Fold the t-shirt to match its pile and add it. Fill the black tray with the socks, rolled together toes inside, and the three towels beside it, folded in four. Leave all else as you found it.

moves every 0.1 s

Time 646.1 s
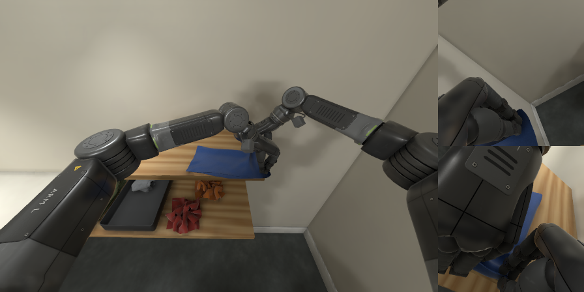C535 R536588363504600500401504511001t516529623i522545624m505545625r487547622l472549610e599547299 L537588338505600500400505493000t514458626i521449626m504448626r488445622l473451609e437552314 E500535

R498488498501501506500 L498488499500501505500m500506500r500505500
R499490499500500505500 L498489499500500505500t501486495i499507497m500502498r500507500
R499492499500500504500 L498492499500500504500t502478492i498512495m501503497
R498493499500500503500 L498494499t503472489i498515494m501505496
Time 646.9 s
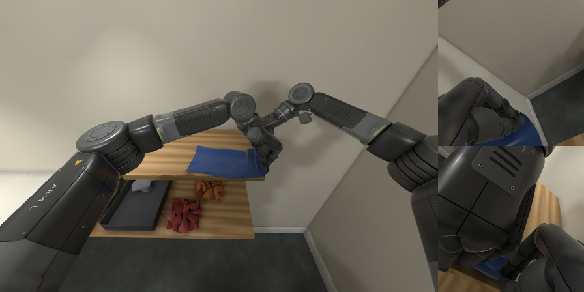C535 R536583364495600501401495511000t515530623i520546624m505545625r487547622l472548610e600548298 L536583338497600499400497494000t514452624i525452625m504449626r488453622l473451609e441548313 E500535

hold
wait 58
R495493499e496494502 L496493499
R492487499e494490503 L492486500500500499500
R487479500499501499500 L486479500500500497500
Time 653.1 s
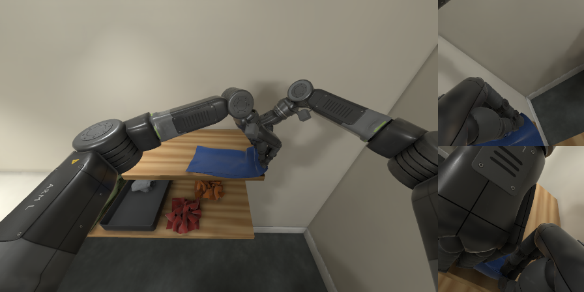C535 R534581364495600501401495511000t515530623i520546624m505545625r487547622l472548610e599546298 L534581338497600499400497494000t514451624i524452625m504449626r488453622l473451609e440547313 E500535

R484476500 L482476500500500496500
R481475501500501498500 L479475501501500496500
R480477501500500498500 L479477501501500497500
R479480502 L478480502500500497500e482494497
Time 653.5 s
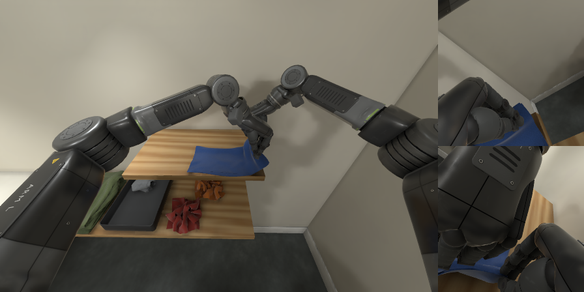C535 R528572365497600500401497512000t515530623i520546624m505545625r487547622l472548610e594541301 L528572339502600500400502494000t514451624i524452625m504449626r488453622l473451609e433545312 E500535

R479482502500501499500 L478483502500500496500e479497496
R478485503500502498500 L476484503500500496500e479499496
R476485503 L474485503500501496500t501505500i497498500m500501499r500496500l500496500
R473487503500501498500 L471487503500501496500t501506500
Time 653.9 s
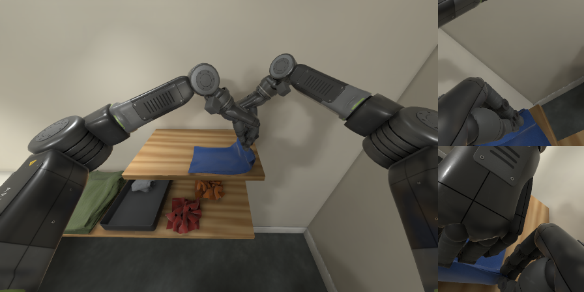C535 R519565366499600500401499514000t515530623i520546624m505545625r487547622l472548610e585537304 L518565341509600500401509494000t513454624i523451625m504448626r488452622l473450609e424544311 E500535

R473488503500502498500 L470489503500501496500t501505500i498498501m499500500
R473491503 L470492504500501496500
R473494503500502499500e474491506 L471494503500501496500t502499499i501498500
R473499503500501499500 L471499503500501497500t502498499i501500500m500501500
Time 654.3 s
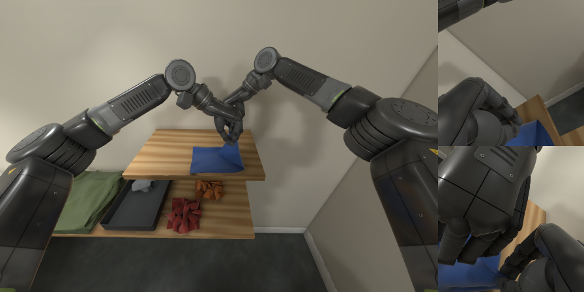C535 R509563368501600499401501516000t515530623i520546624m505545625r487547622l472548610e576534307 L508563343514599500401514495000t513457624i522449626m503448626r488449622l473447609e415547308 E500535

R474502503500501498500 L472502503500501497500t501497499
R474506503500502498500 L472507503500501497500t501497499i500502500m501502499e477511491
R474509503 L472509504501500496500
R475512503500502499500 L473512503500500496500t501498499i499501499
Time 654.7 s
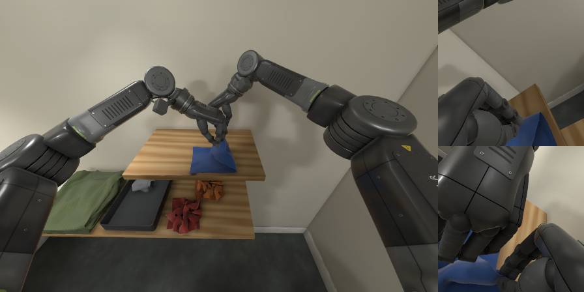C535 R499565370504600499402504518000t515530623i520546624m505545625r487547622l472548610e566533309 L497565345518598501402518496000t513456623i523450626m504449626r488449622l473447609e406551305 E500535

R476513502 L474514502500501496500t501499500
R478515502500502499500 L476515502500501497500
R480516502501502499500 L478516503500501497500
R482518502501502499500 L480518502500500497500i501498501m500501500
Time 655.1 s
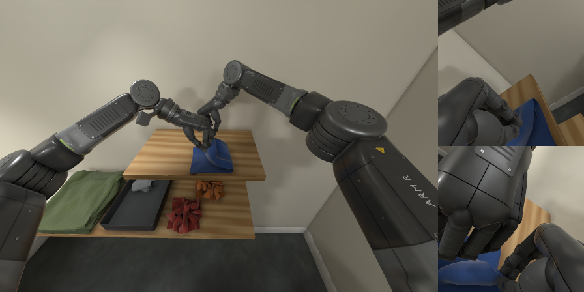C535 R489572372505600499402506521000t515530623i520546624m505545625r487547622l472548610e558536310 L486572346524597501403524497000t512458624i522452625m504449626r488449622l473447609e398558301 E500535

R483519502500502499500 L481520502500500497500t501498499
R484521501 L483522501500500498500
R486522501500501499500 L485523501500500498500i500499500e488512490
R489521500e488508501 L488521500500500497500m500501499
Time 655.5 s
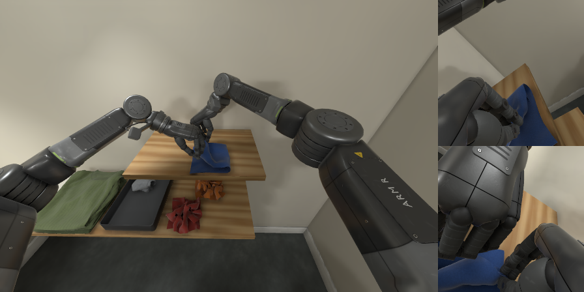C535 R483581373507600498403507522000t515530623i520546624m505545625r487547622l472548610e552540311 L479581347528596501404528497000t513458624i522450625m504449626r488449622l473447609e393564296 E500535

R492517499 L491518500500500497500t501498500i500500499
R495512499 L494514499500500498500t501497499
R497510499 L497510499500500499500
R499505499 L499505499t501498499
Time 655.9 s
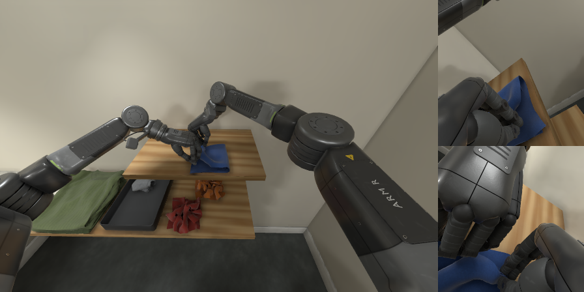C535 R480586373507600498403507523000t515530623i520546624m505545625r487547622l472548610e550543312 L476586348530595501405530497000t513458624i522452625m503449625r488449622l473447609e390568294 E500535

Lt501497499
hold
Lm500501499
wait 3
R503499498 L503499499
R504499498 L504499499
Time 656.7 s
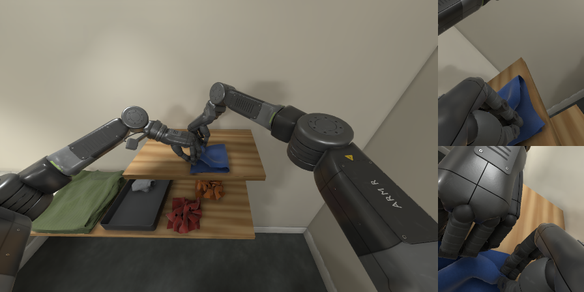C535 R480586373507600498403507523000t515530623i520546624m505545625r487547622l472548610e550543312 L476587348530595500405530497000t513458624i522452625m503449625r488449622l473447609e390568294 E500535

hold
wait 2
Lt500497499
hold
hold
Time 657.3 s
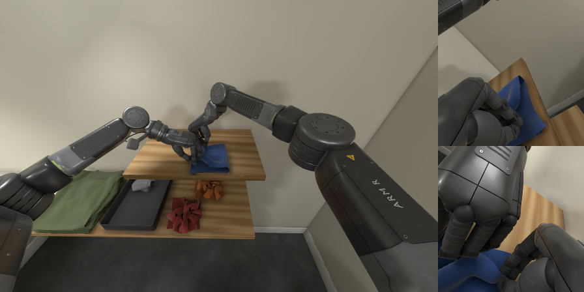C535 R481586373507600498403507523000t515530623i520546624m505545625r487547622l472548610e551543312 L477587348530595500405530497000t512458623i522452625m503449625r488449622l473447609e390568294 E500535

Li501498501
hold
Lm501502500
hold
hold
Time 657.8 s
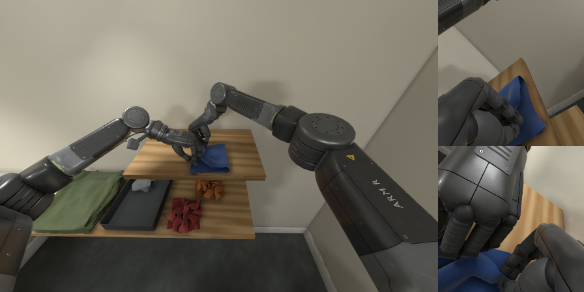C535 R481586373507600498403507523000t515530623i520546624m505545625r487547622l472548610e551543312 L477587348530595500405530497000t513457623i523450626m504449626r488449622l473447609e390568294 E500535

Lt500498499
hold
hold
Li499501499
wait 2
Lt500497499
hold
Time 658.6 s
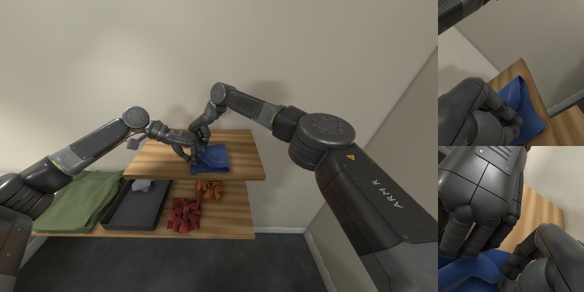C535 R481586373507600498403507523000t515530623i520546624m505545625r487547622l472548610e551543312 L477587348530595500405530497000t512458623i522452625m504450626r488449622l473447609e390568294 E500535

R502498499 L500496498501499499500t500499499i501496501m500499499r499498500l499498500
R502496499 L499492497501496498500t500509501i502488502m499489501r499489501l498489501
R502493498 L498487495501492497500t500522501i502476502m500479501r500483501l500483501
R501491498 L497482494501489497500t500526501i502472501m500477501r500481500l500482501
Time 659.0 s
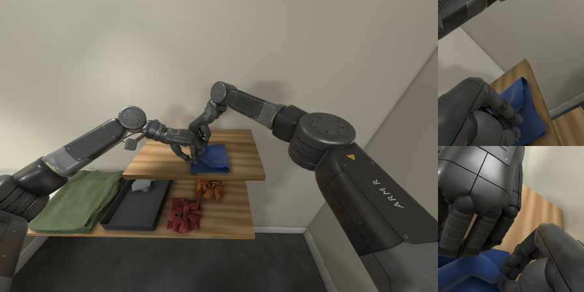C535 R481585373507600498403507522000t515530623i520546624m505545625r487547622l472548610e550542312 L476585347533595503406533492010t512466624i523443627m504440626r487440623l471438610e388568292 E500535

R502491498 L497481492501487496500t501518500i500480500m500485499r501488499l500487500
R502491499 L498485492501487495500i498490498m500492499r500491499l501491499
R503492499 L500490492502487495500r500494499l501493499
R502493498 L501495491502487495500t501500500l501496499
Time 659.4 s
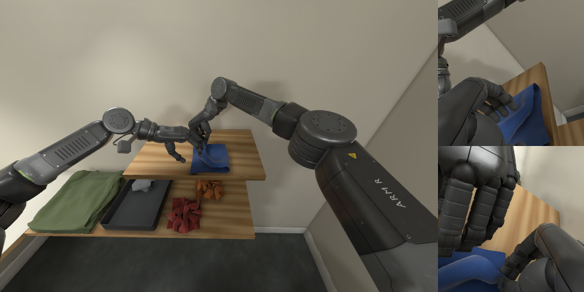C535 R481582373507600498403507523000t515530623i520546624m505545625r487547622l472548610e550541312 L475579345537592511411539477045t513484624i522424626m504424626r487425622l472423610e382566286 E500535

R503494498 L502497490503487494500
R503494498 L504498489503487494500
R503494498 L505498488504487494500
R502494498 L506498487504487494500t501499500i499501500
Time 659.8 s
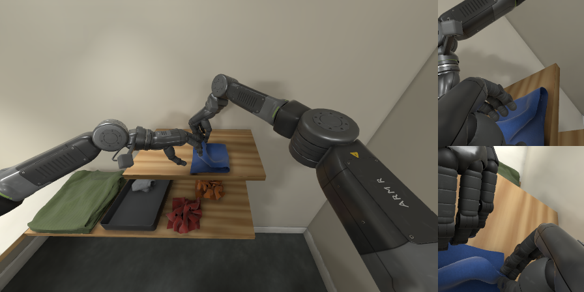C535 R482580373507600498403507523000t515530623i520546624m505545625r487547622l472548610e550540311 L476578342541588522420547463045t514484624i522423626m504423626r487423621l473421609e376565279 E500535

R503495499 L507498487504487494500
R503495499 L508499487503487494500
R503495498 L508499488503488494500
R503495498 L509500489503488494500
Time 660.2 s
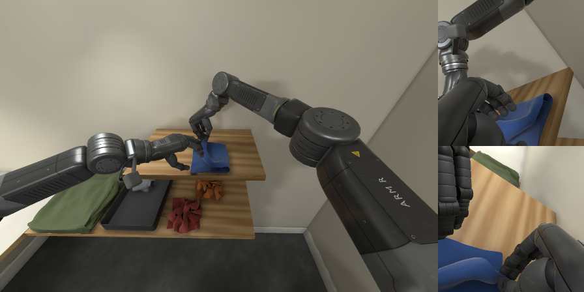C535 R482579373507600498403507523000t515530623i520546624m505545625r487547622l472548610e550539311 L479578338544584533432555452044t515483624i521424625m504423626r487423621l473421609e373566275 E500535

R503495498 L509500490504487494500
R503495499 L510499491504487494500
R504495499 L510500492505487495500e508520505
R504495498 L511501493506487495500
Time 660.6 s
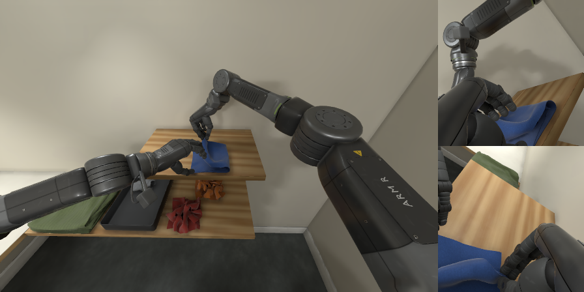C535 R483577373507600498403507523000t515530623i520546624m505545625r487547622l472548610e551539311 L482578335543578545445562444044t515483624i521424625m504423626r487423621l473421609e375573275 E500535

R504494498 L513503493506487495500
R504494498 L515505494506487496500
R504494498 L515505494506488496500
R504495498 L514505495506490497500
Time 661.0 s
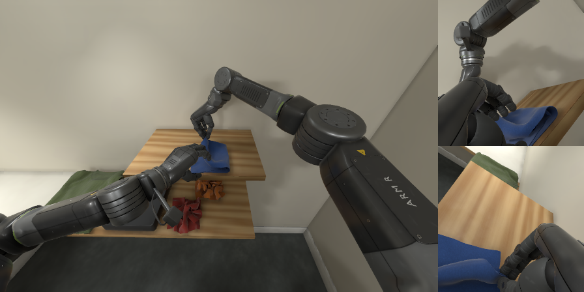C535 R484576373507600498403507523000t515530623i520546624m505545625r487547622l472548610e552538311 L487580333539571558460570441044t515483624i521424625m504423626r487423621l473421609e383586280 E500535

R504495498 L511504496505491497500
R503496498 L509503497504493498500
L507502498502496499500
L504501498501498500500
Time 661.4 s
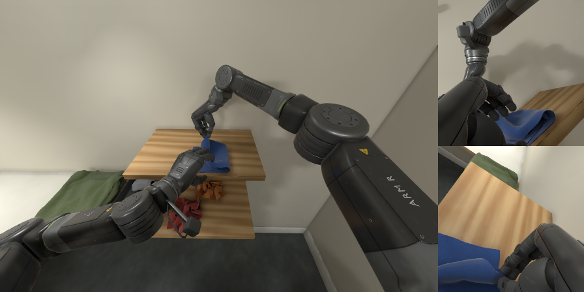C535 R485574373507600498403507523000t515530623i520546624m505545625r487547622l472548610e552538311 L490581332535567565468574441044t515483624i521424625m504423626r487423621l473421609e390594283 E500535

R501498499
L501499499500500500500
hold
hold
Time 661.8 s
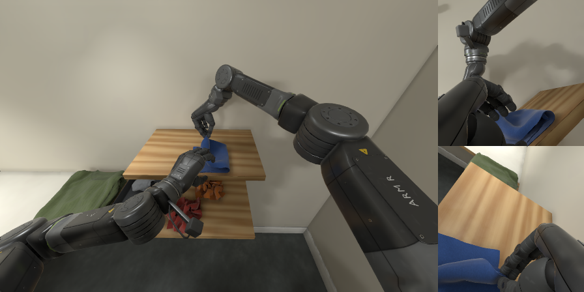C535 R485574373507600498403507522000t515530623i520546624m505545625r487547622l472548610e552537311 L490581332535567566468575441044t515483624i521424625m504423626r487423621l473421609e391594283 E500535

R508493498500500501500 L497497499499503501500t500498500i500503500m500503500r500502500l500502500
R516487497500499502500 L492495500497505503500t500495500i500505500m500506500r500505500l500505500
R524480496501499503500 L487493501495509504500i500505500l500505500
R528479495501498503500e526491496 L484493502493511505500t500496500i500505500m500506500r500505500l500505500
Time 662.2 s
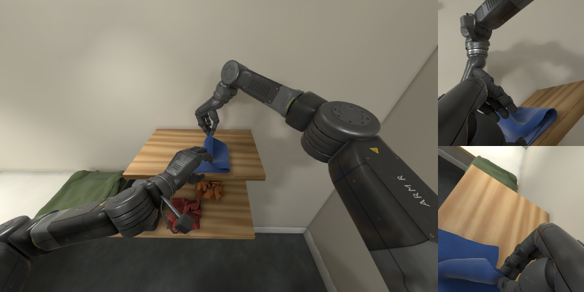C535 R490570372505600499402505522000t515530623i520546624m505545625r487547622l472548610e557536310 L487580333537570561462571441036t515479624i521428625m504428626r487427621l473426609e385588281 E500535

R530480495501498503500e527492496 L482492503493512505500t500497500i500504500r500504500l500504500
R530484495500498503500e526496496 L481492504493512505500t500497500
R529491495500498503500e527500496 L482492505493512505500t500501500i500501500
R529497496500498503500 L482493506493512506500t501495499i500504499m500502499
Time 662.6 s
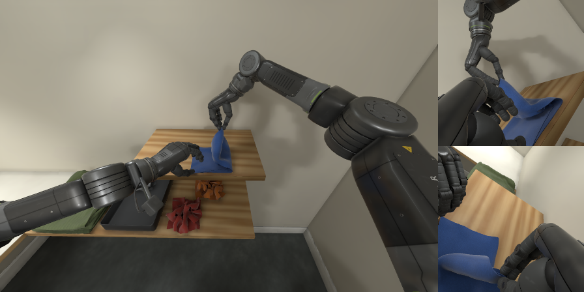C535 R501564371501600500402501519000t515530623i520546624m505545625r487547622l472548610e569534309 L479578334540578547448562442029t515476624i521432625m504432626r487431621l472429609e374574274 E500535

R528501496501498503500 L482493507493512507500t500499500i501500500m500500499
R528504495500498503500 L482494508493512507500t500497500i500502500m500501500
R527506495500499503500 L482494509493512507500t501493499i500503499m500502500
R526508495500499502500 L483494510494512507500t501488497i499506498m500503499
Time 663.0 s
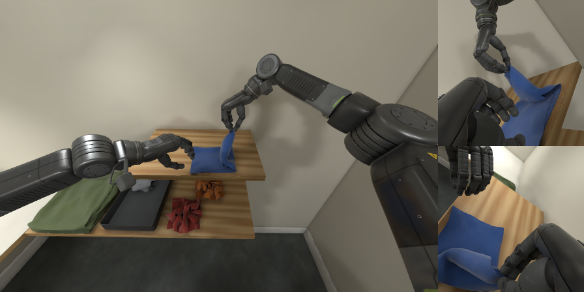C535 R511566370497600500401497517000t515530623i520546624m505545625r487547622l472548610e579537307 L472576338539586533433551446024t515473624i521435625m504433625r487431621l472429609e370563270 E500535

R525510495500499502500 L485495511494512508500t500501500i500498500m500499500
R524512495500499502500 L488496511494512508500
R523512495500499503500e521509493 L491497512494512508500t499508502
R522513495500499503500e521509492 L493497513495512508500e512495520
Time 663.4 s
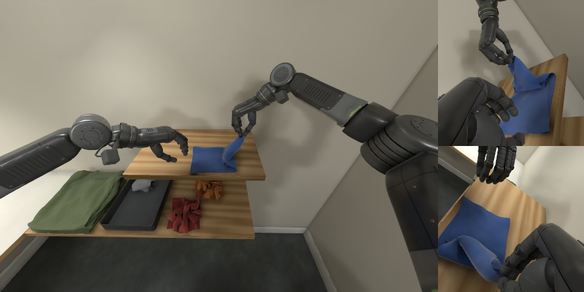C535 R520571368494600501401494515000t515530623i520546624m505545625r487547622l472548610e589541304 L466575342534592520420539454025t515473624i521433625m504433625r487431621l472429609e373561275 E500535

R522514495501499504500e521511492 L496498514496512509500
R521517495501500504500 L497498516497512510500
R520520495500500504500 L498499518497512510500
R518522495500500504500 L499498519496511509500
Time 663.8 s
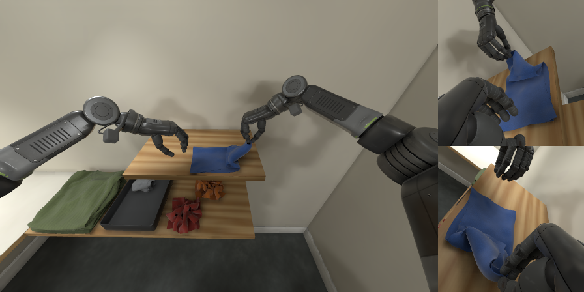C535 R528577367488599502402488515000t515530623i520546624m505545625r487547622l472548610e597546300 L463575349525596510409527467027t515474624i521433625m504432625r487431621l472429609e379559284 E500535

R516522496500500504500 L500498518497510508500
R513519496501500504500 L500498516498509508500
R509515496 L500499512498506506500
R506511496500500502500 L500499508499504504500
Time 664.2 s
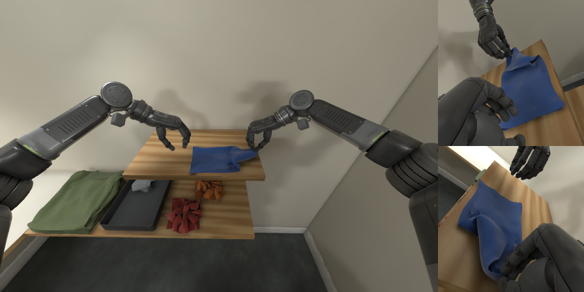C535 R533586365484599502403483515000t515530623i520546624m505545625r487547622l472548610e602553297 L463575355516599503404516478027t515474624i521433625m504432625r487431621l472429609e387557293 E500535

R503505498500500501500
L499499501500501501500
hold
L500499499
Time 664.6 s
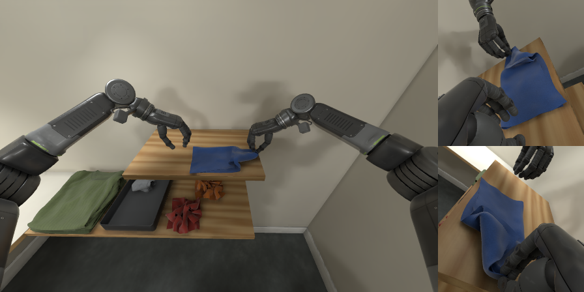C535 R534587365483598502403482515000t515530623i520546624m505545625r487547622l472548610e603554297 L463575357514599503403514480027t515474624i521433625m504432625r487431621l472429609e389556295 E500535

hold
hold
hold
R499500499 L499499499
hold
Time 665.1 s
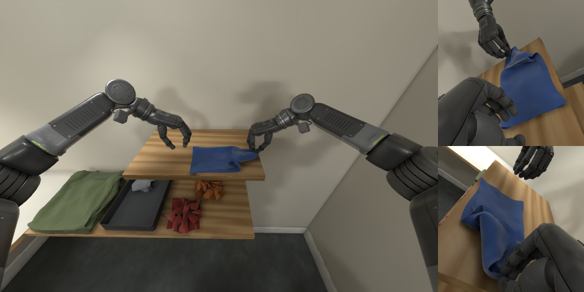C535 R534587365483598502403482515000t515530623i520546624m505545625r487547622l472548610e603554297 L463575357514599503403514480027t515474624i521433625m504432625r487431621l472429609e389556295 E500535

hold
hold
Ri500490496m500496497r500501500l500501500
Rt501508497i501501500m499506500r499509502l498507501
Rt500491501i501523503m499525503r499523502l497524502
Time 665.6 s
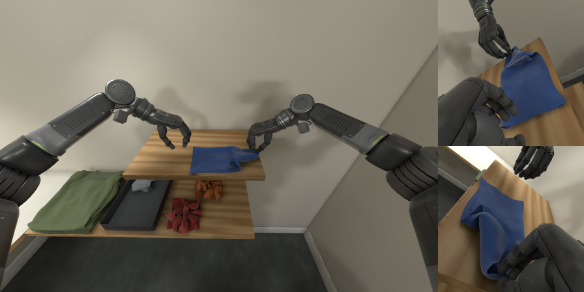C535 R533588365483598502403483515001t516530623i524545624m504547625r487549622l472550610e603554297 L463575357514599503403514480027t515474624i521433625m504432625r487431621l472429609e389556294 E500535

Rt499479501i499538502m500533501r498537501l501533501
Rt499477502i500533501m501532500r501526499l501526499
Ri498520498r502512498l501515498
Rt500494500i498508499m500509499r502506498l501508498
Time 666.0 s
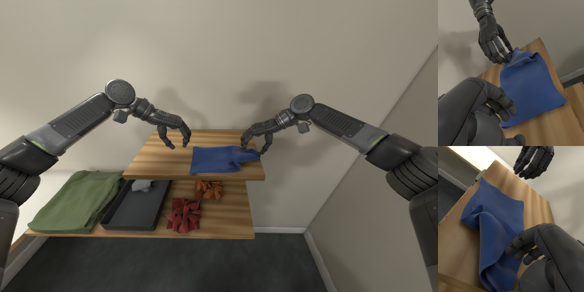C535 R533588365483598502403483515057t515510625i522581626m504583626r487581623l471582611e603554297 L463575357514599503403514480027t515474624i521433625m504432625r487431621l472429609e389556294 E500535

hold
Rl502503499
hold
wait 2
R500497498 L500499500
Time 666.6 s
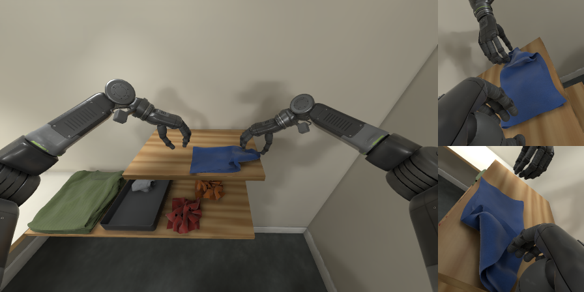C535 R533588365483598502403483515062t515508624i521585626m504585625r488586622l473588609e603554297 L463575357514599503403514480027t515474624i521433625m504432625r487431621l472429609e389556294 E500535

R500492498500501500500 L498499506
R500485498500503500500 L496500513
R500476496501507500500e506485494 L495501521
R500471494501510500500 L495503525
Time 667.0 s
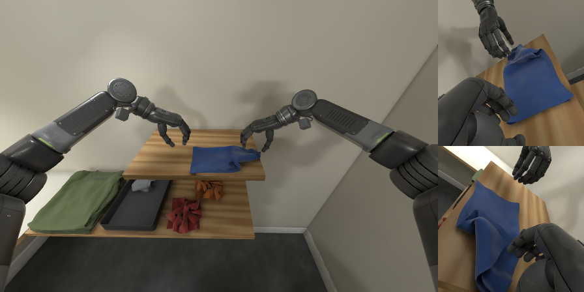C535 R533584365483598503403483518062t515508624i521585626m504585625r488586622l473588609e604551296 L461575360514599502403514480027t515474624i521433625m504432625r487431621l472429609e392556297 E500535

R498477491501512501500 L497502520500501501500
R495488489501513501500 L498500512500502502500
R490495487501514501500 L499499507501502502500
R486496486501515501500 L499500505501502502500
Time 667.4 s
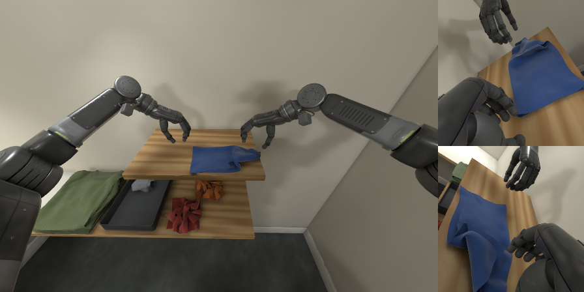C535 R531576361483598508408481536062t515508624i521585626m504585625r488586622l473588609e609546291 L460576368512599502402513482027t515474624i521433625m504432625r487431621l472429609e397555301 E500535

R480496484500515501500 L498500505500502502500
R477496483501515502500 L498500504500502502500
R474497482501514502500e500482496 L499499504500502502500
R473498481501514502500 L499499503500503502500
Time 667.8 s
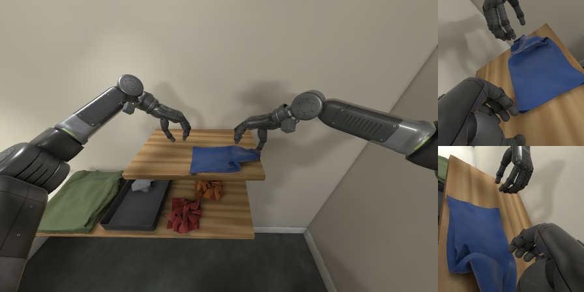C535 R523576356483598512418479553062t515508624i521585626m504585625r488586622l473588609e611541288 L459577371510600502402510485027t515474624i521433625m504432625r487431621l472429609e401554302 E500535

R471497482501514501500 L500499502500503502500
R471498482501515501500 L500500501500502502500
R471498483501515502500 L500499500500502502500
R473499484500515502500 L500499500500502502500
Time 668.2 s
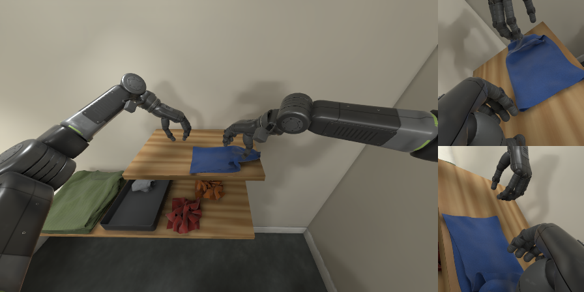C535 R511575349484597517431477568062t515508624i521585626m504585625r488586622l473588609e607533289 L459577372507600501401507488027t515474624i521433625m504432625r487431621l472429609e403553304 E500535

R475499486501515501500 L500499500500502502500
R475500487501515501500e476485512
R474501488502515501500 L500499499500501501500
R473502488503515501500
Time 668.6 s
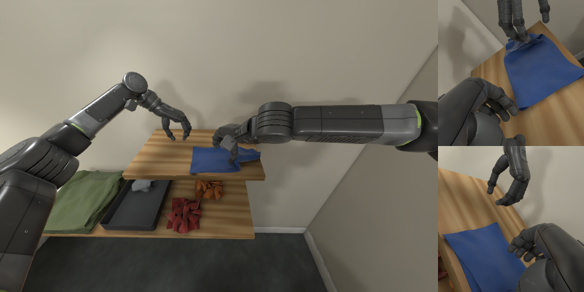C535 R501576345487597521446475581062t515508624i521585626m504585625r488586622l473588609e597528294 L459577372505600501401505490027t515474624i521433625m504432625r487431621l472429609e405553305 E500535

R472503488503515502500
R471505489503514502500 L501500499
R472508490502514501500
R473510490502515501500e454495516 L501500498
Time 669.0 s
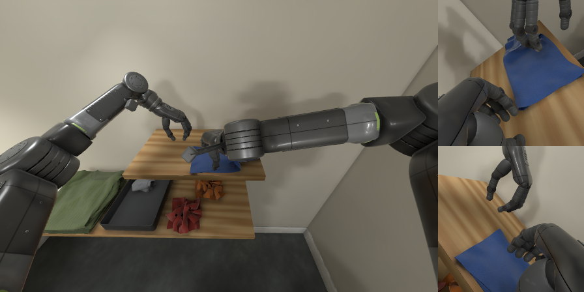C535 R490578341490596527464471589062t515508624i521585626m504585625r488586622l473588609e583526301 L459577372505600501401505490027t515474624i521433625m504432625r487431621l472429609e405553305 E500535

R476511490503515501500e454496513
R479512491503515501500e456499511 L500499498
R484514493503514501500
R489515495503513501500 L501499499
